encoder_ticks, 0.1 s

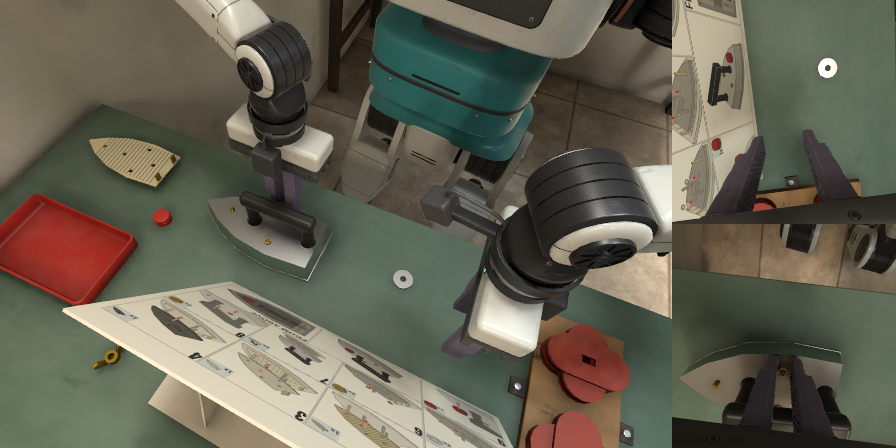R joints 103 33 -110 115 -87 73 -106, 400 -112 55, 4 0 -100, -10 99 0, 16. L joints 100 43 -97 103 -83 88 -23, 458 188 114, 0 -1 -100, -99 -14 0, 46. Torso joints 316. Base. Camera 666 118 580, -46 -24 -86, -52 85 4
3222,2420,795,3352,1053,2881,842,16,3189,2534,939,3216,1108,3045,1788,46,316,0,0,2048

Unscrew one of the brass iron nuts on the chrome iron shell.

3234,2404,784,3344,1063,2880,1097,8,3190,2534,939,3216,1109,3045,1789,46,316,0,0,2048
